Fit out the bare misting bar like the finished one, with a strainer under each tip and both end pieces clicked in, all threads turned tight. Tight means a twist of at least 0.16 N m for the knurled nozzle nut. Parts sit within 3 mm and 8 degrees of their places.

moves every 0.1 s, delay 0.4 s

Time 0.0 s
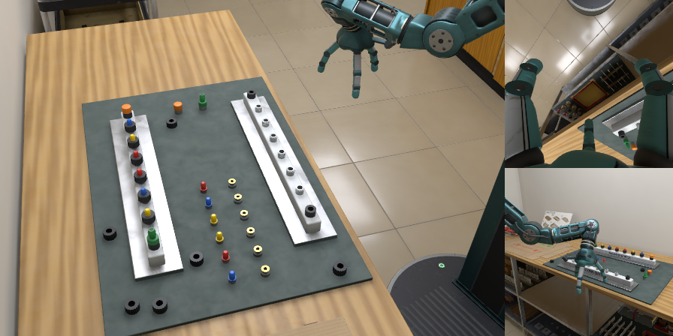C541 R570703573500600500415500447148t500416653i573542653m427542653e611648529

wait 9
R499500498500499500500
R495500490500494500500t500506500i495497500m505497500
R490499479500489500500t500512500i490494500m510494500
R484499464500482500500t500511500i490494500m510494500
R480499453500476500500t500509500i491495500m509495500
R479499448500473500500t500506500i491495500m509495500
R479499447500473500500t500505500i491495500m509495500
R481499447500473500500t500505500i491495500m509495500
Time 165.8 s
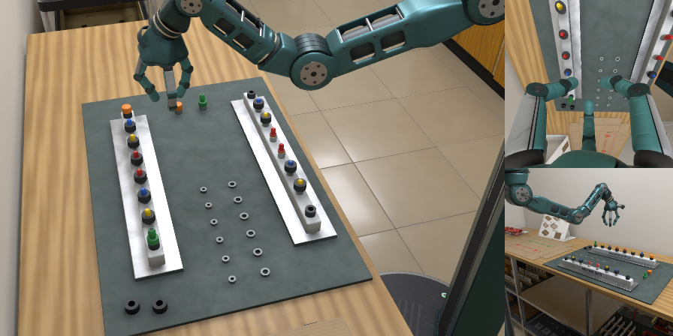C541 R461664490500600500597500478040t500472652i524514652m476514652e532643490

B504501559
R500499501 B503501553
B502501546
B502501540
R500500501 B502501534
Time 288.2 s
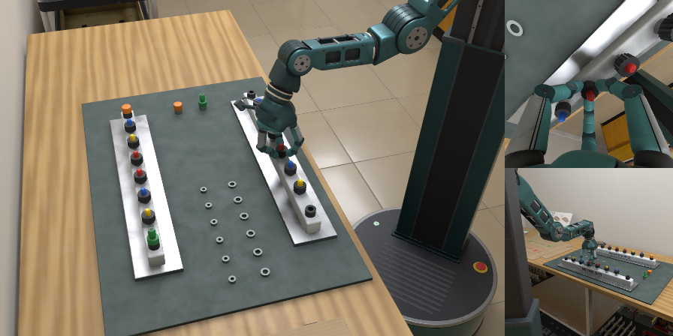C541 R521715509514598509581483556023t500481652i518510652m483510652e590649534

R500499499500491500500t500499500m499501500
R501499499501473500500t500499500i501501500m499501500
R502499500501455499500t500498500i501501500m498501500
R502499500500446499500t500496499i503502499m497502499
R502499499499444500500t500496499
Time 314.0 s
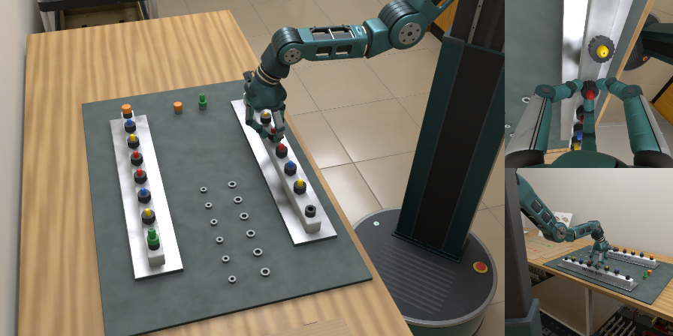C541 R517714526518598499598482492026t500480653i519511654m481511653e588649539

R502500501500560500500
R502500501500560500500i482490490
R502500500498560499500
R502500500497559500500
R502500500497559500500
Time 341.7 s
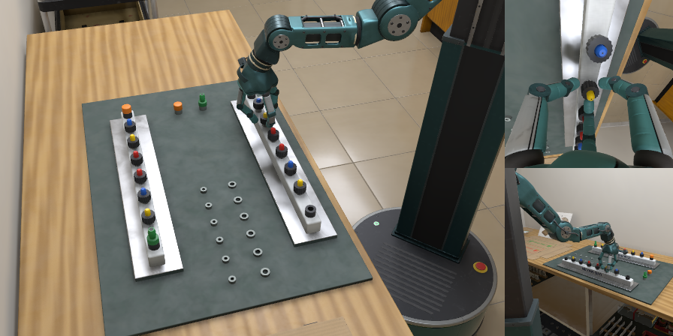C541 R512714541517598498598482488035t500475653i522513653m478513652e585647546

R501500501500530500500t500508496i489494495m510494495
R502500501500548499500t500512493i483490491m515491491
R502500501501558500500i485491492m514492492
R502500501501560500500t500514493i484491491m515491491
R502499501500560500500t500514493i482490490m517490491
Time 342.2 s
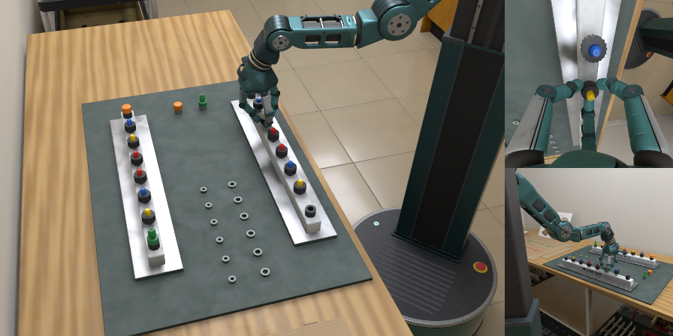C541 R512714542517598496596482480025t500481654i519511653m481511653e585647546

R502499500500560500500
R502499500499560500500
R502499500497559500500
R502499499497559501500
R502499499498559501500
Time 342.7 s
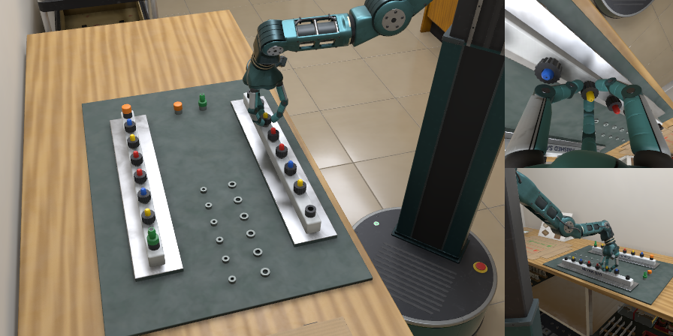C541 R513715542506598483532482407023t500481652i517510652m483510652e579642543

R502499498498560501500
R501499498499560501500
R500499498500559500500
R500499498500559500500
R499499498500560500500
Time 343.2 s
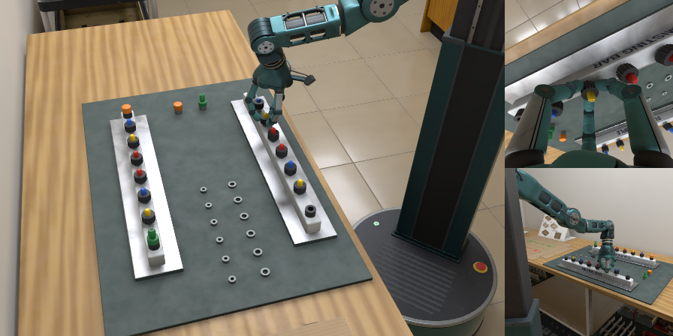C541 R513715542485598485433479429023t500481652i517510652m482510652e572634544

R499499498500560500500
R498499498499560500500
R498499499498559499500
R498499500497559499500
R498500500497560499500
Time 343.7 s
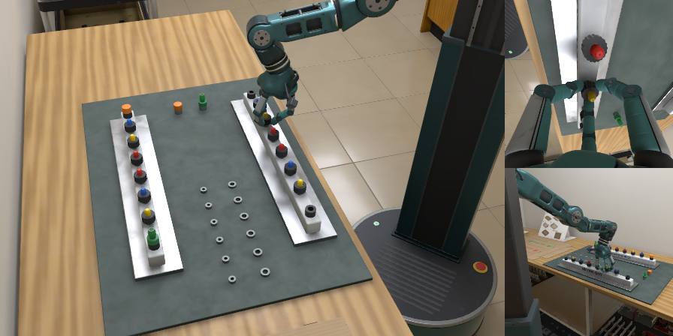C541 R513715541478598505404478517023t500481652i517510652m482510652e571632546

R498500501498560500500
R498499501499559501500
R499499501500559501500
R499500501501560500500
R499500502501560500500
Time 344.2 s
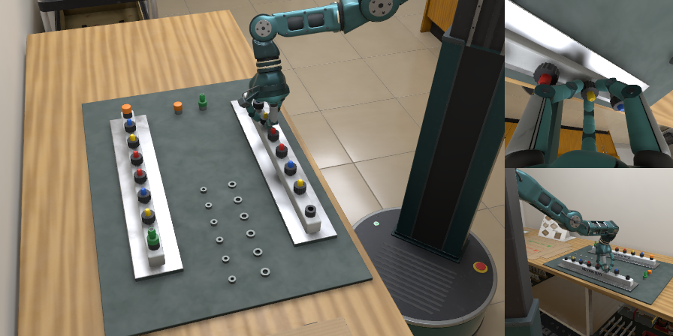C541 R513715541498598518482482597023t500481652i517510652m482510652e575637549

R499499502500556501500
R500499501500535501500
R500499500500513501500
Rt500511495i485491492m515491491
Rt500509496i488493494m512493493
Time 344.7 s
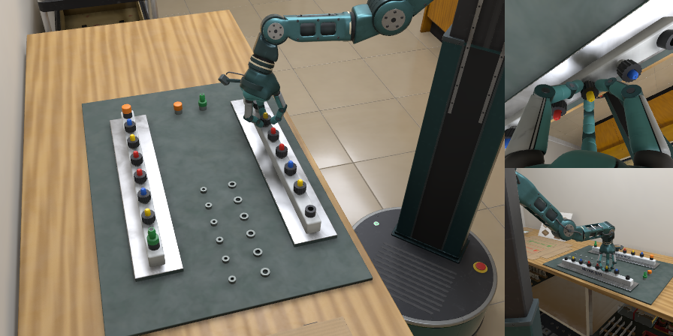C541 R512715541515598511578482560023t500481652i517510652m482510652e583645548

Rt500507497i491494495m509494495
R500499500500501499500t500503499i497498499m503498499
R500499500500502499500t500499500i501500500m500500501
R500499500500498500500m499500500
R501499500500490500500t500498500i501501500m499501500
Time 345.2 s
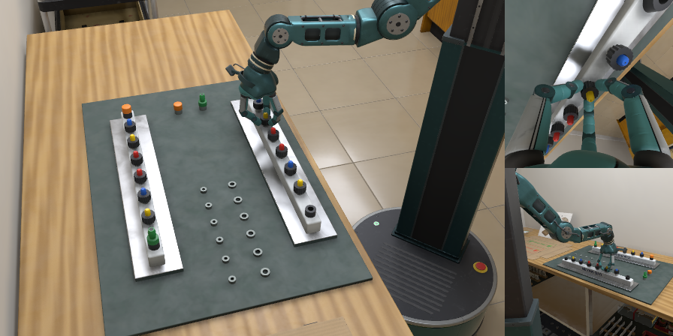C541 R512715541516599506593483532023t500481652i517510652m482510652e585647548

R502499499500471500500i501501499m499501499
R502499499500452500500t500496499i503502499m497502499
R502500499500442500500
R501499499500440500500i502501500m498501500
R501499499500440499500t500499500
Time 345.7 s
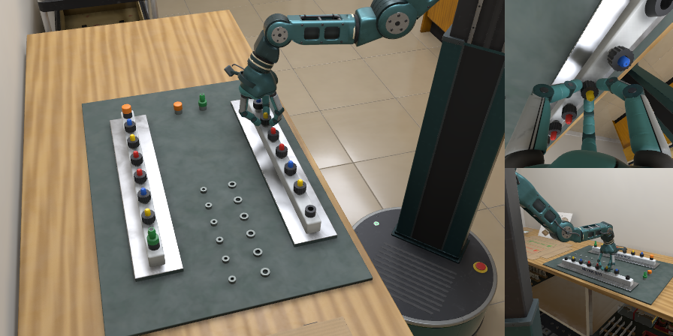C541 R512715541516598506591482537027t500479652i519511653m480511653e584647548

R501499500500440499500t500499501
R501500500501441500500
R501500500502441501500
R502499500502440501500
R502499501502440502500
